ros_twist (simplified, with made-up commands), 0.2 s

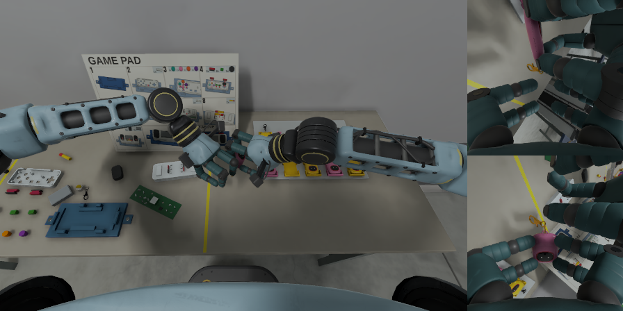R 410 -6 877, 29 64 -71, 30 64 71, 22, tips 18 -19 107, 19 19 107, -19 18 107, -19 -18 107. L 339 15 880, -45 -58 -68, -42 -54 73, 20, tips 19 19 109, 19 -17 109, -19 -16 110, -19 17 109. Base. Head 0 56. Camera 125 0 1318, 56 0 -83, 0 -100 0

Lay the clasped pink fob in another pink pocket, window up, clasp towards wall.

right_twist: {linear: {x: 0.019, y: -0.089, z: 0.001}, angular: {x: 0.00, y: 0.03, z: -0.06}}
right_gripper: {position: 0.007}
right_thumb: {thumb_x: 0.000, thumb_y: 0.000, thumb_z: 0.000}
right_index: {index_x: 0.000, index_y: 0.000, index_z: 0.000}
right_middle: {middle_x: 0.000, middle_y: 0.000, middle_z: 0.000}
right_ring: {ring_x: 0.000, ring_y: 0.000, ring_z: 0.000}
left_twist: {linear: {x: -0.019, y: 0.099, z: -0.003}, angular: {x: 0.02, y: 0.00, z: 0.00}}
left_gripper: {position: 0.018}
left_thumb: {thumb_x: 0.000, thumb_y: -0.005, thumb_z: 0.000}
left_index: {index_x: 0.000, index_y: 0.000, index_z: 0.000}
left_middle: {middle_x: 0.000, middle_y: 0.000, middle_z: 0.000}
left_ring: {ring_x: 0.000, ring_y: 0.000, ring_z: 0.000}
cmd_vel: {linear: {x: 0.000, y: 0.000}, angular: {z: 0.00}}
head: {pan: 0.00, tilt: 0.00}
